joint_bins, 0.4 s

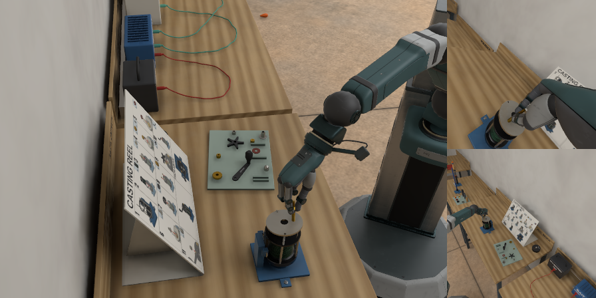R joints 28 32 69 36 15, 693 -316 186, 18 7 -98, 76 -64 9, 0, tips 15 38 124, 17 55 126, 7 44 65. Torso joints 476. Base. Camera 1394 -198 969, -69 -28 -66, -38 92 0

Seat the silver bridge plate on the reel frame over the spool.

127 127 129 127 124 0 128 128 128 128 128 128 128 128 127 128 128 128 128
